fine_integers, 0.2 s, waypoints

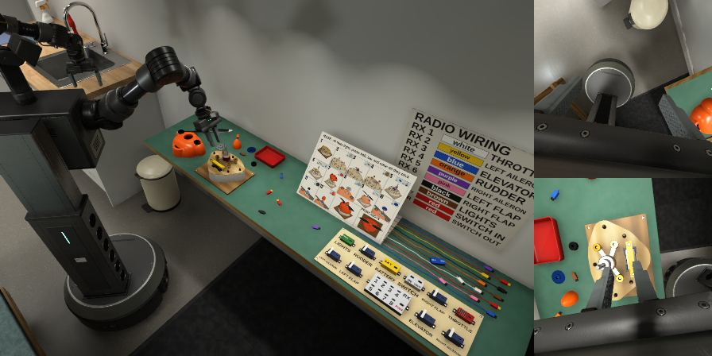R 74 -659 198, -24 -26 -93, -71 70 -1, 28. L 483 -40 289, 0 0 -100, 0 -100 0, 110. Base. Camera -1130 -758 1113, 72 -8 -69, -10 -99 0
7428,-65898,19767,10826,-25836,2103,2816,48336,-4034,28908,-31414,-2,13,11000,0,0,0

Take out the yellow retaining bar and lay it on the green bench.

6069,-65754,15895,10580,-25840,2036,2816,48388,-4086,28881,-31410,-2,8,11000,3,13,-7
